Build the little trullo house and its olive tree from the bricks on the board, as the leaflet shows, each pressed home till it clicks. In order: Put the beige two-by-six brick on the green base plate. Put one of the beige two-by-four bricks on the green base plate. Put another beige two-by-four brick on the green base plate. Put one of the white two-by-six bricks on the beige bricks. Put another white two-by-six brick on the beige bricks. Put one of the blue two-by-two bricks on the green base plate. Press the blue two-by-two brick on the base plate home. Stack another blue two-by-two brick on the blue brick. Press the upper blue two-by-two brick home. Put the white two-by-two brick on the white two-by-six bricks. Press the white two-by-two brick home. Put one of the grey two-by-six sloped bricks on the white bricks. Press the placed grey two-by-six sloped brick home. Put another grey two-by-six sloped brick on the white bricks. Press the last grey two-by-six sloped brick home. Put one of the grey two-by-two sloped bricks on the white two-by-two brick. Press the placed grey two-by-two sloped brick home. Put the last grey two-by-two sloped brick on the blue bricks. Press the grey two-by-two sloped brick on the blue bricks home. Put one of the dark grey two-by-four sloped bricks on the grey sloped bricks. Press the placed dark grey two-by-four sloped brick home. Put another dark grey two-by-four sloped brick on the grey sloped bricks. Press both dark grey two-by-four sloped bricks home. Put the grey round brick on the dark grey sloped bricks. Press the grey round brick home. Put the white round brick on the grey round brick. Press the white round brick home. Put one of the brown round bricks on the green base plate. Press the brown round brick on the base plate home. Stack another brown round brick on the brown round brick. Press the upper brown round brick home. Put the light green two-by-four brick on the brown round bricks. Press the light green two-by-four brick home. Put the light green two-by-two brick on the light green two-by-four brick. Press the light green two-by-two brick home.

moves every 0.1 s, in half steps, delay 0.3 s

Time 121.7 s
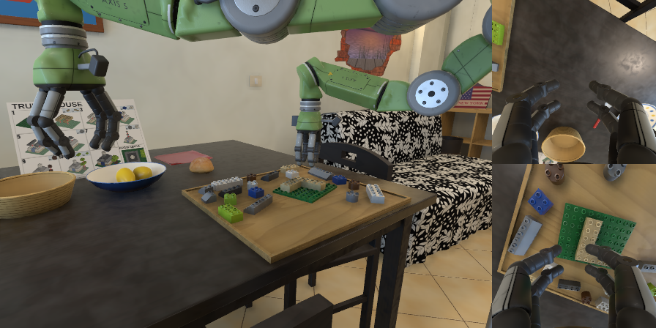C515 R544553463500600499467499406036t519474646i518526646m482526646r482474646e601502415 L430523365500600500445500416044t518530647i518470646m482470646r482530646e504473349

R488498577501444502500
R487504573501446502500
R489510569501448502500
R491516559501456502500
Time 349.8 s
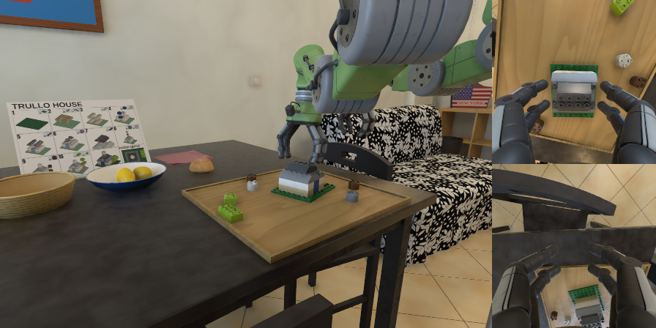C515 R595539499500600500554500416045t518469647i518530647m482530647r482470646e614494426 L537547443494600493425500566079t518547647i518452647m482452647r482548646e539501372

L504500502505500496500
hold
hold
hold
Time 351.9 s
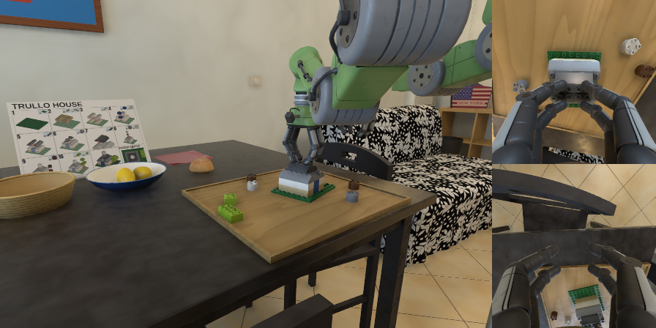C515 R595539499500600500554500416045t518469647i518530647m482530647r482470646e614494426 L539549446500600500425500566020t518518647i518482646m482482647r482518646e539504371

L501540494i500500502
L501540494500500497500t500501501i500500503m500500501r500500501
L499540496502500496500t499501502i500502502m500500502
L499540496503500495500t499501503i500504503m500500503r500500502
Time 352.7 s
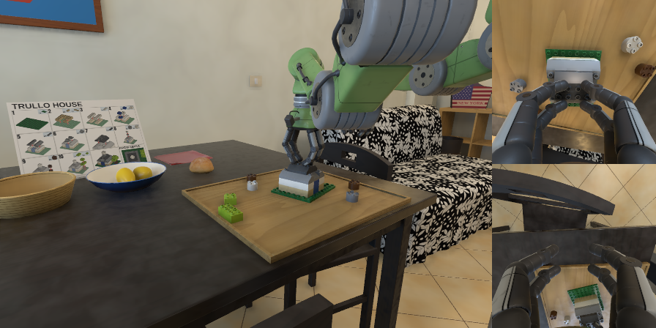C515 R595538498500600500554500416045t518469647i518530647m482530647r482470646e614494427 L539550446502600505424498565018t519518646i518484646m482482647r482518647e539506370

L500498497494500502500t498500500i500491502m500497498r500500497
L502484496496500501500i500490503r500501500
L502474496t498501501i500489503m500499500r500500501
L502474496t500501501i500499500m500501501
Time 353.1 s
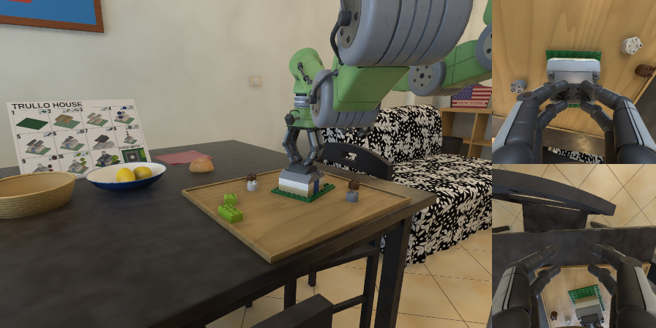C515 R595539499500600500554500416045t518469647i518530647m482530647r482470646e614494427 L538550446500600500424500566019t518517646i518483646m482482646r482518645e539505371

L502480496i500506498
L500488497t502500500i500508498
L499494498
Lt501499499
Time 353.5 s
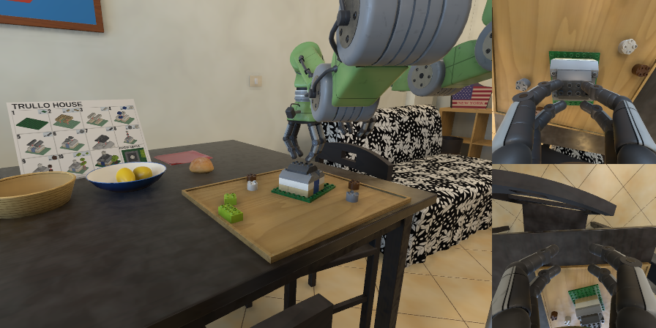C515 R595538499500600500554500416045t518469647i518530647m482530647r482470646e614494426 L539546446500600500425500566028t517518647i518475648m482481646r482518646e539503371

hold
hold
hold
L503490495500502500500t500506500i500495499m500494500r500506500
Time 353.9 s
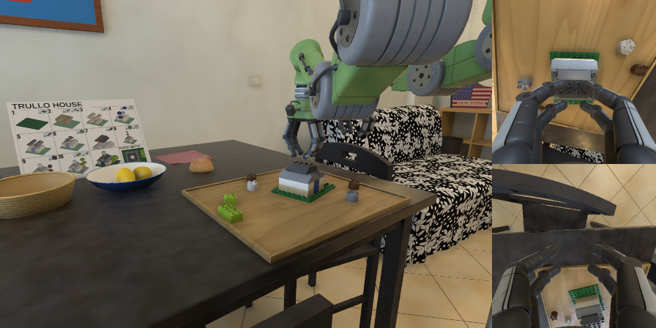C515 R595539499500600500554500416045t518469647i518530647m482530647r482470646e614494426 L539545446500600500425500566020t519518647i518481647m482482646r482518646e539502372

L508484491500504500500t500512500i500489499m500489500r500512500
L522482482500506500500t500512500i500488500m500488500r500512500
L536486471500510500500
L551494458500516500500
L560506451500520500500
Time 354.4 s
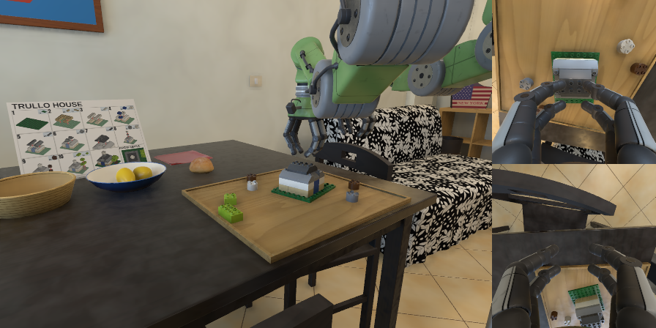C515 R595539499500600500554500416045t518469647i518530647m482530647r482470646e614494426 L540543445500600500426500567034t519525647i518476646m482475646r482524646e540501370

L566518448500524500500
L566528448500522500500
L560538453499520498500
L552544460499516498500
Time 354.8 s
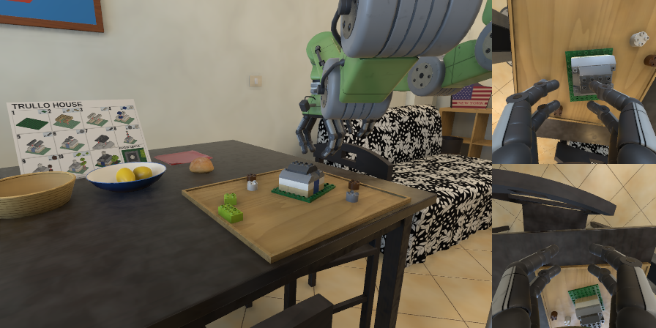C515 R595539499500600500554500416045t518469647i518530647m482530647r482470646e614494426 L549542438499600500433499574045t519530646i518470647m482469646r482530646e542502364

L537546470500512497500
L523546478500508497500
L513540487
L506530495500502500500
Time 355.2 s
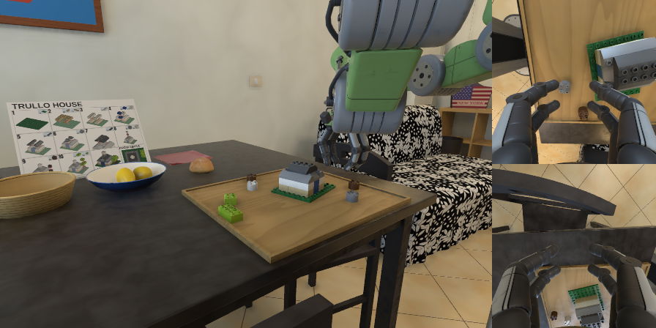C515 R595539499500600500554500416045t518469647i518530647m482530647r482470646e614494427 L562550428499600500445499583045t519530646i518469647m482469646r482530646e543507356

L502522496
L500514497
L499510498
L499506498
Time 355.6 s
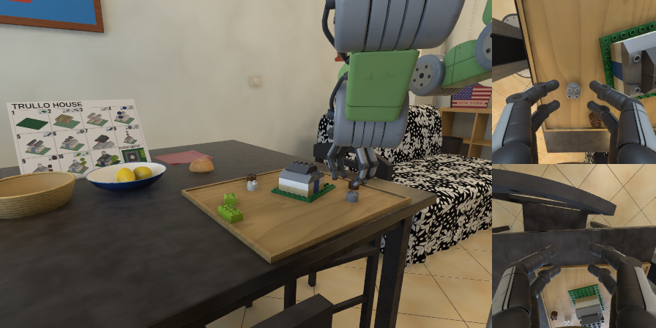C515 R595539499500600500554500416045t518469647i518530647m482530647r482470646e614494427 L566559426499600500448500586045t519530646i518469647m482469646r482530646e543511353

L500504497
hold
hold
hold
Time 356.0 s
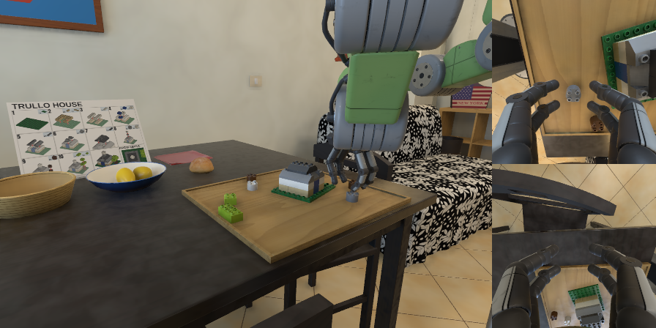C515 R595539499500600500554500416045t518469647i518530647m482530647r482470646e614494427 L566561425500600500448500586045t519530646i518469647m482469646r482530646e543512353

hold
L500508497
L502516499
L500524500
L500528497
L500526497
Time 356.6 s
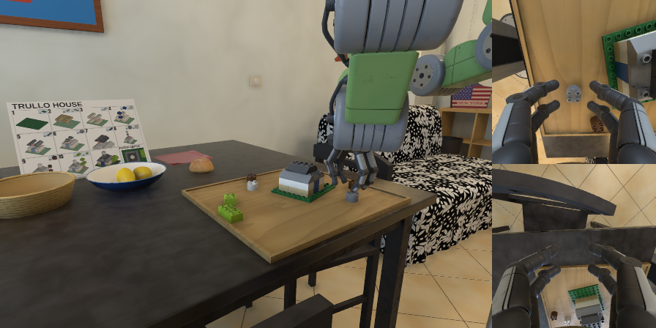C515 R595539499500600500554500416045t518469647i518530647m482530647r482470646e614494427 L566562425500600500448500586045t519530646i518469647m482469646r482530646e543512353

L500520497
L499516498
L499510498
L500506497
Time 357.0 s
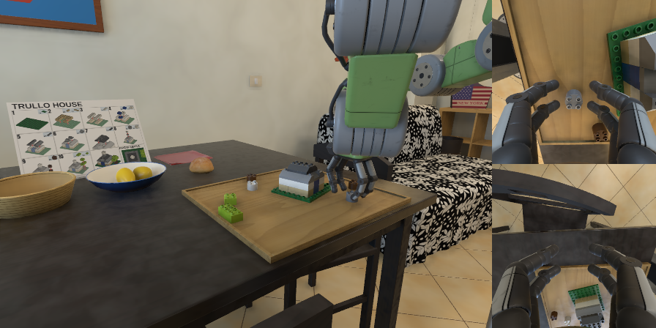C515 R595539499500600500554500416045t518469647i518530647m482530647r482470646e614494427 L566568426500600500448500586045t519530646i518469647m482469646r482530646e542514353

hold
hold
hold
Lt500495500i500506500m500505500r500495500
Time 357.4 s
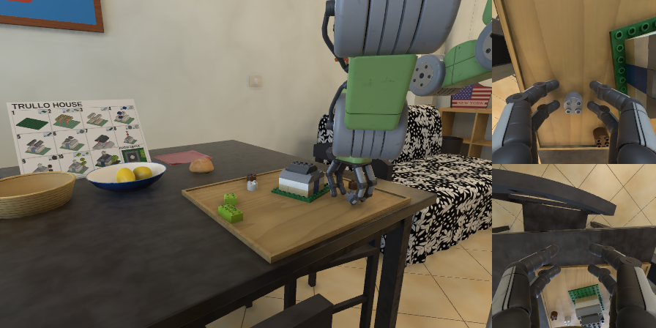C515 R595539499500600500554500416045t518469647i518530647m482530647r482470646e614494427 L566570426500600500448500586045t519530646i518469647m482469646r482530646e542515353

Lt500490500i500510500m500510500r500490500
Lt500491498i500513497m500512497r500487497
Lt500499500i500501500m500501500r500499500
Lt500498500i500502500m500499500r500501500
Lt500488497i500516495m500518495r500482495
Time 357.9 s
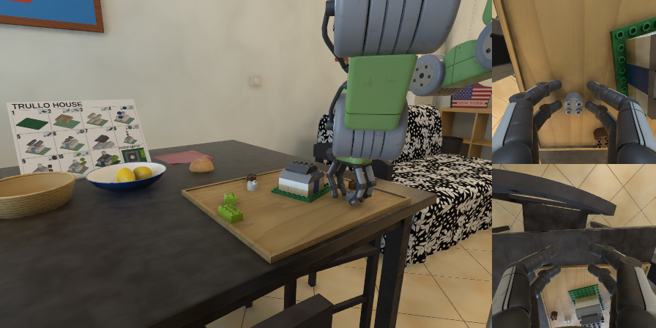C515 R595539499500600500554500416045t518469647i518530647m482530647r482470646e614494427 L566570426500600500448500586033t519524646i518475647m482475646r482525646e542515352

Lt500473489i500536482m500537483r500463482
Lt500468482i500544471m500546472r500453471
Lt500510504i500487505m500501501r500500501
Li500481508
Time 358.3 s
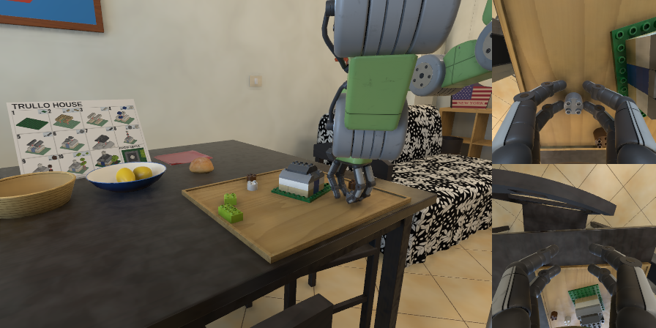C515 R595539499500600500554500416045t518469647i518530647m482530647r482470646e614494427 L566570426500600500448500586002t519511643i518493641m482479645r482520646e542515352

Lt500513505m500501502
hold
hold
Lr500498500
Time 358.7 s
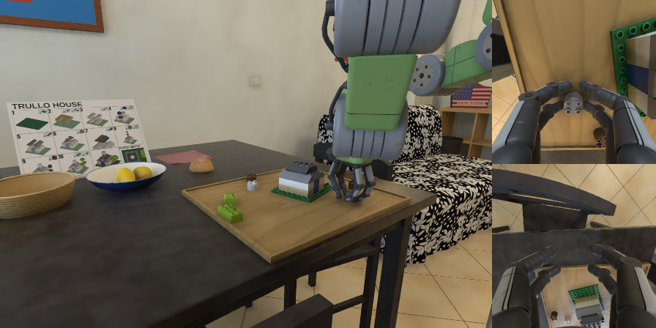C515 R595539499500600500554500416045t518469647i518530647m482530647r482470646e614494427 L566570426500600500448500586021t519519646i518483646m482477647r482522647e542515352

L499494498i500500501m500504499
L499484498
L497464500i500501500m500504499r500497500
L493444504502498499500r500496499
L479428512500494500500m500505498
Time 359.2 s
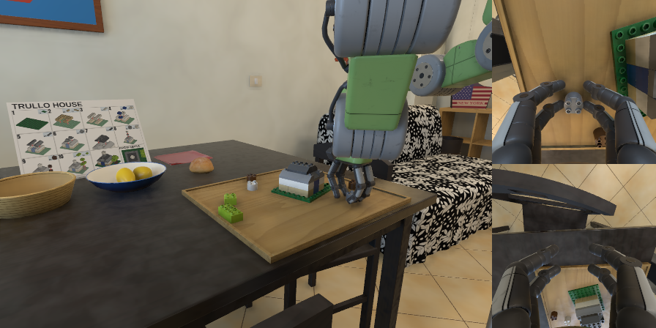C515 R595539499500600500554500416045t518469647i518530647m482530647r482470646e614494427 L566569426500600500448500586026t519521646i518479646m482478648r482522647e542514353

L460420520500488500500r500495499
L443420528500484500500r500495499
L430428537498480501500
L423442542498478501500r500494498
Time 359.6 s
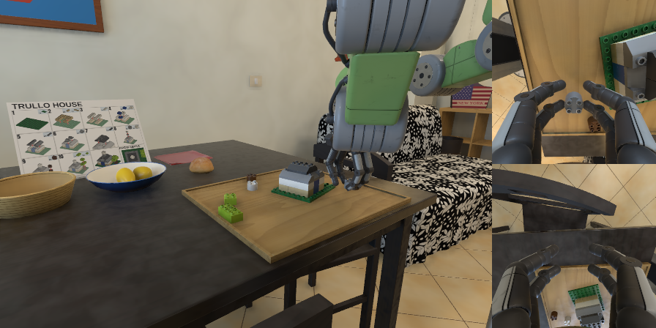C515 R595539499500600500554500416045t518469647i518530647m482530647r482470646e614494427 L564559427500600501447499585025t519521646i518480647m482478647r482522647e542511354

L423458542500478500500
L428474538500480500500m500505498
L439488532500482500500m500506498r500494498
L454504522500486503500r500494498
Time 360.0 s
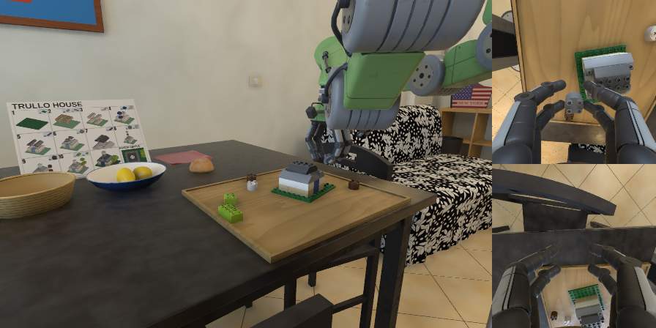C515 R595539499500600500554500416045t518469647i518530647m482530647r482470646e614494427 L550544435500600500436500577025t519521646i518480647m482479647r482522647e541504361

L472516513500492503500
L487520506501496502500r500493498
L497516500m500507499
L500510497
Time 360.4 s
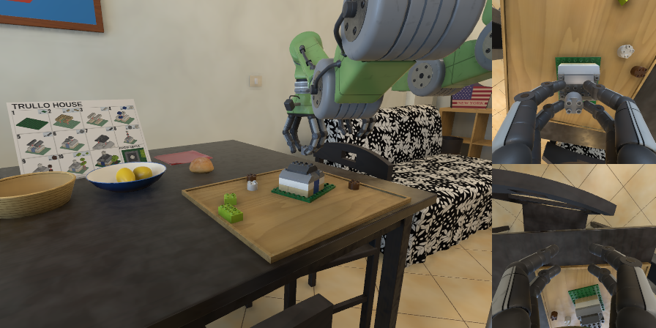C515 R595539499500600500554500416045t518469647i518530647m482530647r482470646e614494426 L537542442501600500426501568025t519521646i518480647m482478647r482522647e539502368

L500508497
L499506498m500508498
L499504498r500492497
L500502497
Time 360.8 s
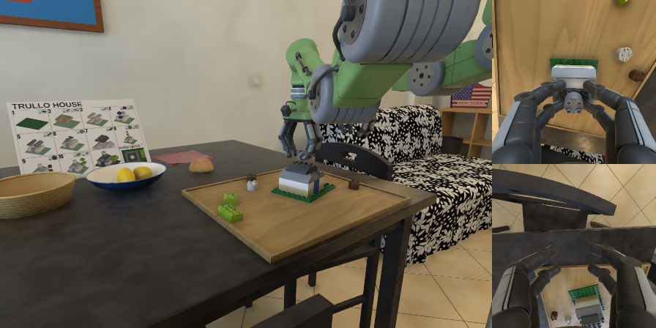C515 R595539499500600500554500416045t518469647i518530647m482530647r482470646e614494426 L536546443500600500425500566025t519521646i518480647m482478647r482522647e538504369

Lm500508497
Lr500492498
hold
Lm500509497
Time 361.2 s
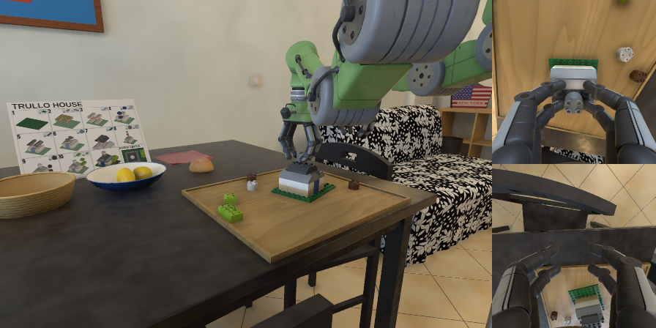C515 R595539499500600500554500416045t518469647i518530647m482530647r482470646e614494426 L536546443500600500425500566025t519521646i518480647m482478647r482521646e538504368

Lr500491498
hold
L500500497
L503504497498498501500r500490497
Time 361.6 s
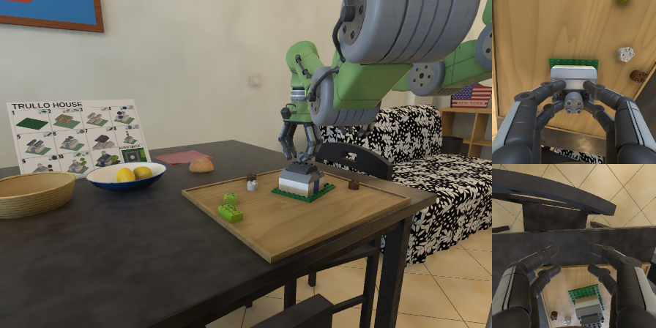C515 R595539499500600500554500416045t518469647i518530647m482530647r482470646e614494426 L536546443500600500425500566025t519521646i518480647m482479647r482522647e538504368

L503506497
L500504497m500509497
L499502498
L500502497r500490497
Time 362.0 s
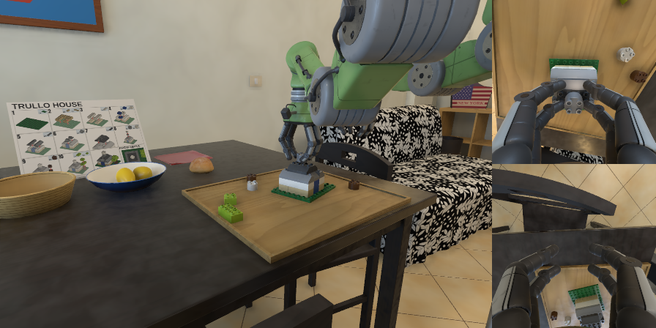C515 R595539499500600500554500416045t518469647i518530647m482530647r482470646e614494426 L536547443499600499425500566025t519521646i518480647m482479647r482522647e538505369

L500504497m500510497r500489497
hold
L499502498
hold
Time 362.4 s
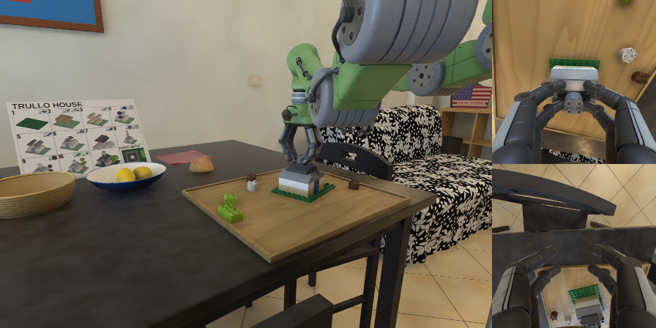C515 R595539499500600500554500416045t518469647i518530647m482530647r482470646e614494426 L536548443499600499425500566025t519521646i518480647m482479647r482522647e538505368

hold
Lr500489497
Lm500511497
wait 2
L500500497t500506500i500493500m500505498r500496498
Lt500509500i500491500m500501498r500500498
Lm500499498r500502498
Lt500504500i500495500m500498499r500503499
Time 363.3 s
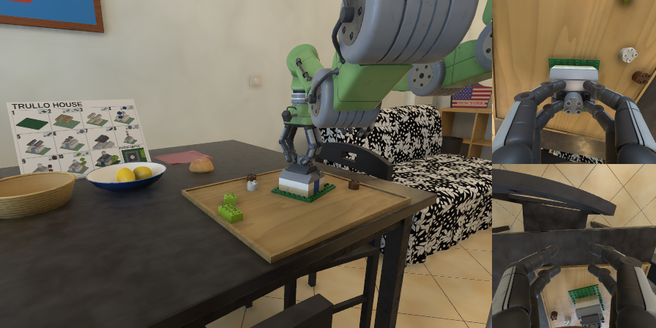C515 R595539499500600500554500416045t518469647i518530647m482530647r482470646e614494426 L536548443500600499425500566025t519521646i518480647m482478647r482521647e538505369

Lm500497500r500503500
Lm500496501r500505501
Lm500495501r500505501
L500498497r500504501
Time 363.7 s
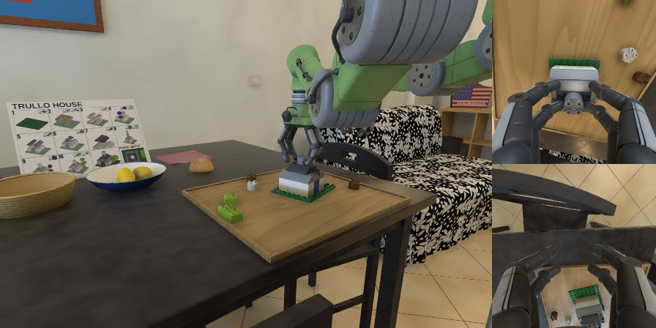C515 R595539499500600500554500416045t518469647i518530647m482530647r482470646e614494426 L536549443499600499425500566043t519530646i518471647m482476645r482524645e538505368

L500496497m500497501
hold
L499492498
L499484498
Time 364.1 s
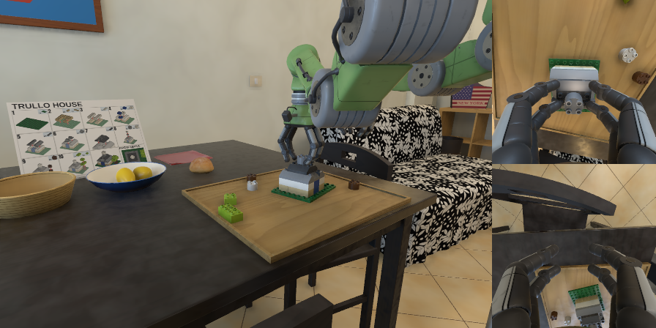C515 R595539499500600500554500416045t518469647i518530647m482530647r482470646e614494426 L536548443499600499425500566043t519530646i518471647m482472646r482528646e538505368

L500476497
L500472497
L500478497
L497490497502500499500
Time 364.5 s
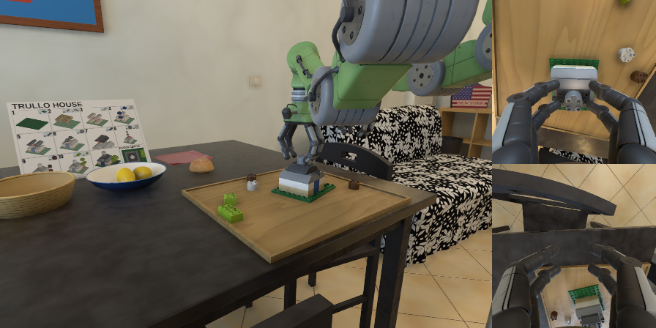C515 R595539499500600500554500416045t518469647i518530647m482530647r482470646e614494426 L536545443499600499425500566043t519530646i518471647m482471647r482529646e538504369

hold
hold
hold
hold
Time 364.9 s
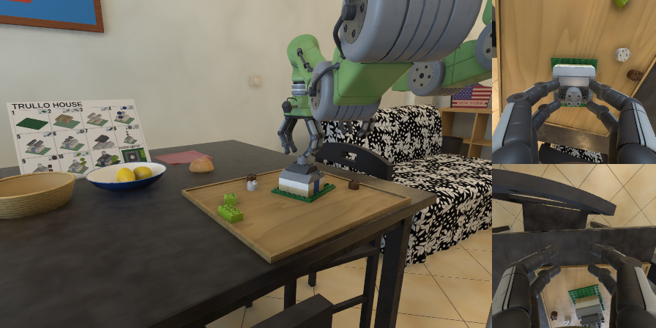C515 R595539499500600500554500416045t518469647i518530647m482530647r482470646e614494426 L536543443500600500425500566043t519530646i518471647m482471647r482529646e538502369

L500498497t500481501i500510502m500511501r500490502
Lt500482501m500510502r500491502
Lt500481499i500510501m500510501r500490501
Lt500491499i500513499m500512499r500487499
Li500513498m500513498r500487498
Lt500499500
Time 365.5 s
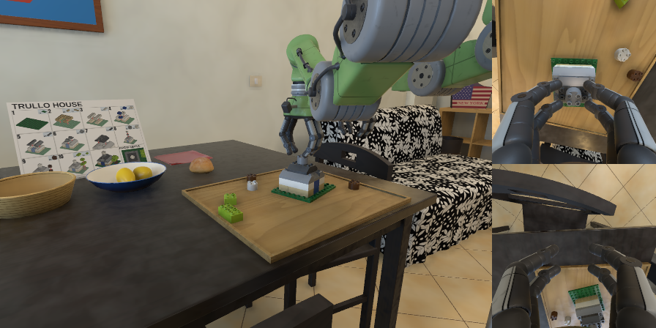C515 R595539499500600500554500416045t518469647i518530647m482530647r482470646e614494426 L536543443500600500425500566025t519517648i518476648m482477648r482523648e538502369

hold
Lr500498500
hold
hold
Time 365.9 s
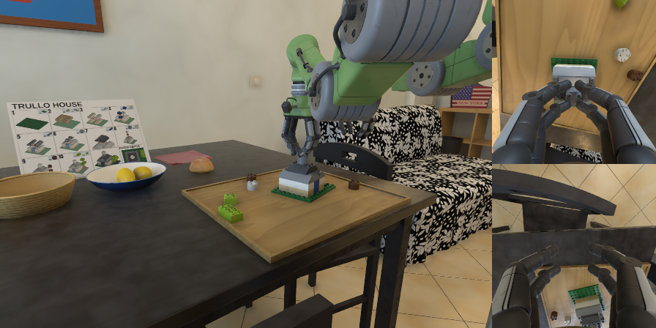C515 R595539499500600500554500416045t518469647i518530647m482530647r482470646e614494426 L536543443500600500425500566002t519508647i518490647m482490647r482510647e538502369

L500504497500502500500
L499508496
L499510496
L499512496
L499520496
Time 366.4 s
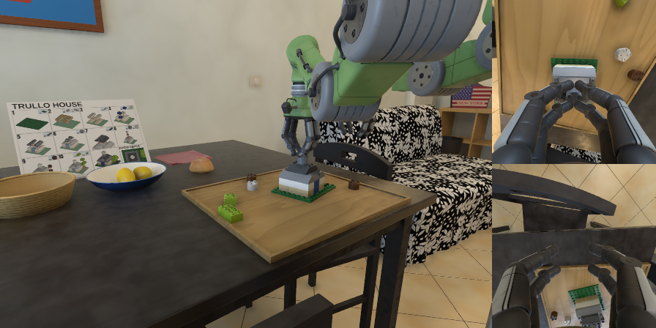C515 R595539499500600500554500416045t518469647i518530647m482530647r482470646e614494426 L536544442500600500425500566000t519508647i518492647m482492646r482508647e538503368

L499528493m500499501
L498530491m500498502r500502502
L500536490m500497503r500503503
Lm500498503
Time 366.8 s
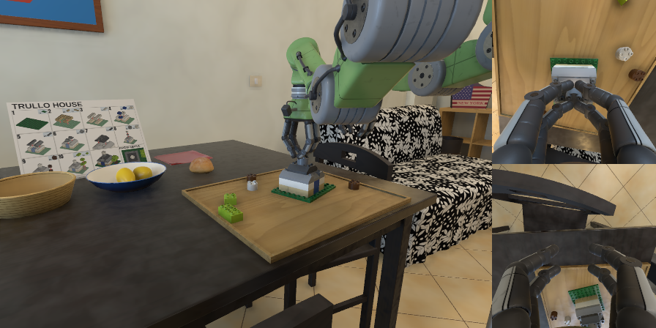C515 R595538499500600500554500416045t518469647i518530647m482530647r482470646e614494427 L536545443500600502425499566000t519508647i518492647m482493645r482507645e538504368

hold
L499528493
L499520496
L499510496
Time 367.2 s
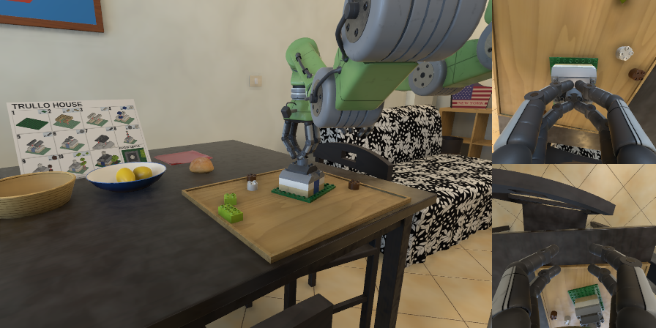C515 R595538499500600500554500416045t518469647i518530647m482530647r482470646e614494427 L536545442501600503425499566000t519508647i518492647m482493645r482508645e538505367

L499500498
L499484498m500498500r500501500
L500470497m500497500r500502500
Re500502500 L502464496m500499499r500500499e501466504
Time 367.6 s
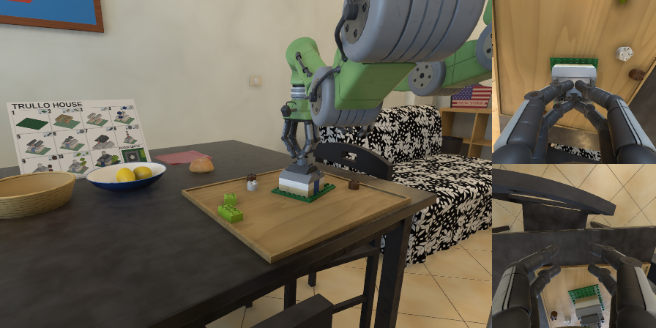C515 R595539499500600500554500416045t518469647i518530647m482530647r482470646e614494427 L536545442501600502425500566000t519508647i518492647m482494646r482507646e538504368

L502466496
L500476497m500501500
L499488498
L499494498
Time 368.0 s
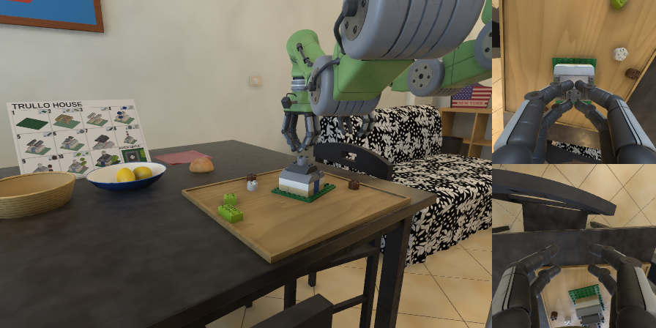C515 R595538499500600500554500416045t518469647i518530647m482530647r482470646e614494427 L536538442500600500425500566000t519508647i518492647m482491647r482509647e538498369

hold
L500498497
L500498497
hold
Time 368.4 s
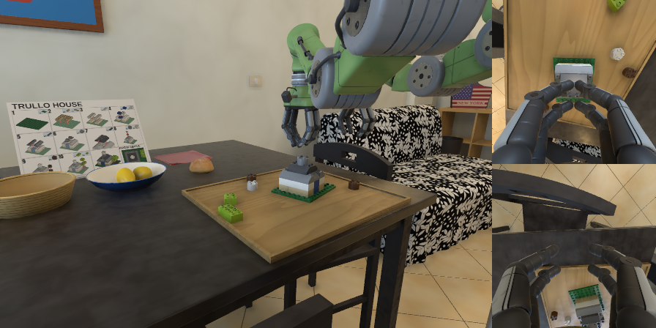C515 R595539499500600500554500416045t518469647i518530647m482530647r482470646e614494427 L536536443500600500425500566000t519508647i518492647m482492647r482509647e538497369

hold
L496492498500502500500t500506500i500494500m500494500r500505500
L490484500500506500500t500511500i500489500m500489500r500511500
L474482503500514500500t500516500i500484500m500484500r500516500
L457486507500522500500t500518500i500482500m500481500r500518500
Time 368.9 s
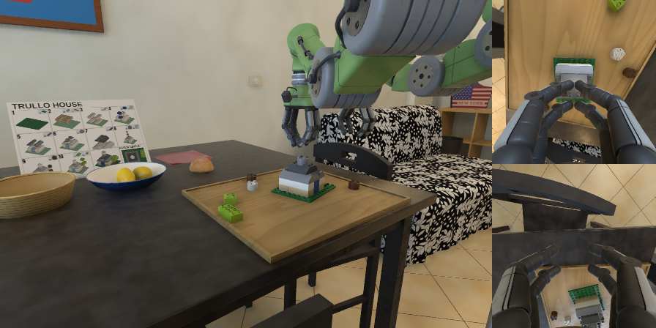C515 R595539499500600500554500416045t518469647i518530647m482530647r482470646e614494427 L536536442500600500425500566000t519508647i518492647m482492647r482509647e538497369

L439496511500530500500m500486500
L428508513500538500500t500507500r500508500
L422520515503542500500
L420528516503542500500
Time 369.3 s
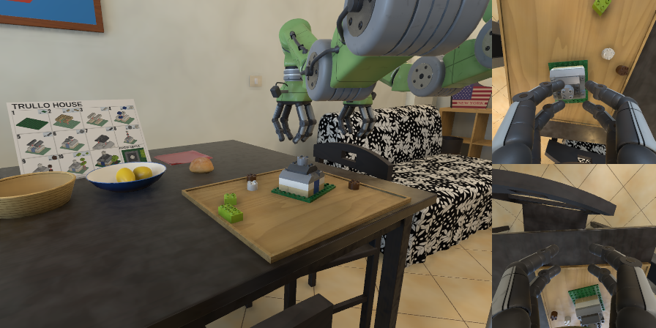C515 R595539499500600500554500416045t518469647i518530647m482530647r482470646e614494427 L527533444500600499436501577039t519529647i518473647m482473647r482527647e536493371

L422540515501540502500i500499500
L428548513501538502500
L438556509501534502500
L449560508503528500500
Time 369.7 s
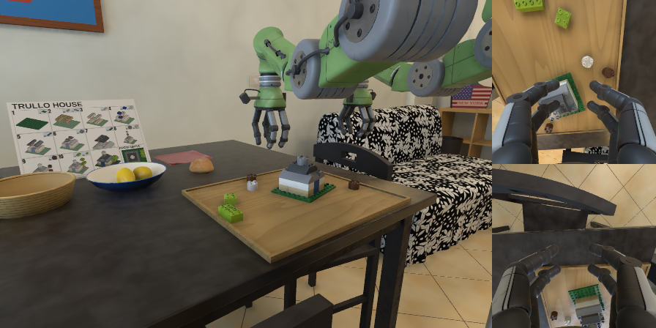C515 R595539499500600500554500416045t518469647i518530647m482530647r482470646e614494426 L513538448501600500459501591045t519531647i518470646m482470647r482530647e532493374

L465558505503520500500
L478552502501512502500
L490542500
L497532500
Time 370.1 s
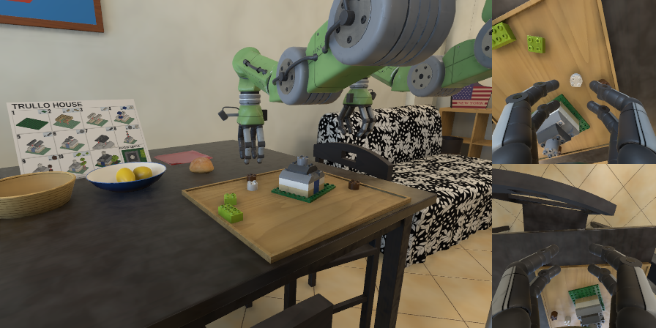C515 R595539499500600500554500416045t518469647i518530647m482530647r482470646e614494426 L500552451501600499482501598045t519531647i518470646m482469647r482530647e526497379

L500522500503500500500
L500516497
L500510497
L500506497
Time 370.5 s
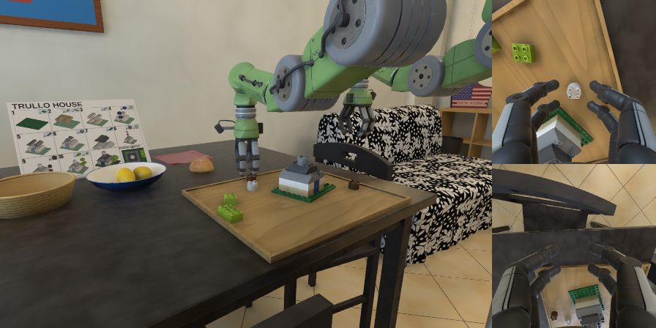C515 R595539499500600500554500416045t518469647i518530647m482530647r482470646e614494426 L498559451501600499485501599045t519531647i518470646m482469647r482530647e525499379

L500502497
hold
L499500498
hold
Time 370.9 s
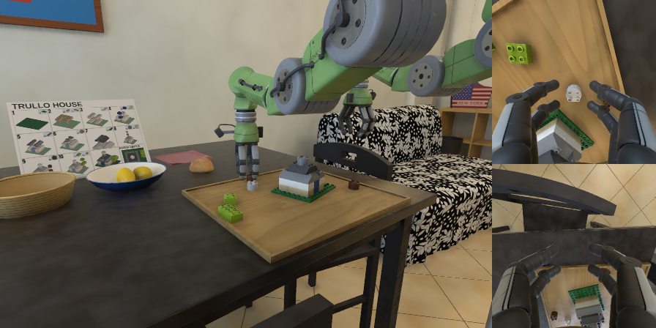C515 R595539499500600500554500416045t518469647i518530647m482530647r482470646e614494426 L498561451501600500485500599045t519531647i518470646m482469647r482530647e525500379

hold
Le502482499
Le502482499
hold
hold
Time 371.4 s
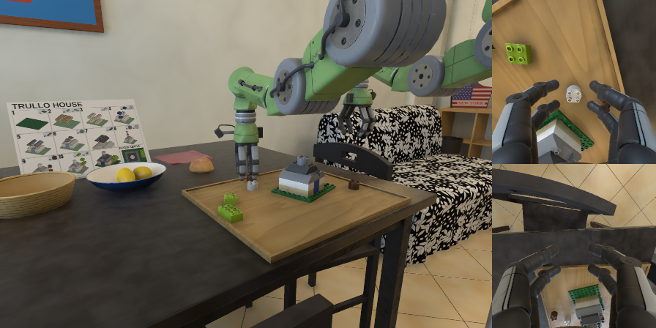C515 R595539499500600500554500416045t518469647i518530647m482530647r482470646e614494426 L498561451501600500485500599045t519531647i518470646m482469647r482530647e525500379

L502506499
L503516497501500502500
L502524499
L502526499
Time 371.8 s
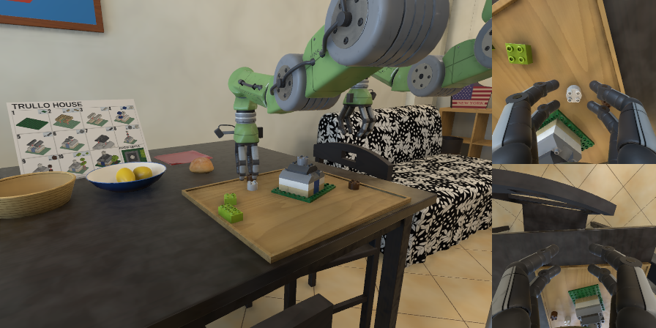C515 R595539499500600500554500416045t518469647i518530647m482530647r482470646e614494426 L498561451501600500485500599045t519531647i518470646m482469647r482530647e525499379

L502524499
L500522497
L500514497
L500510497
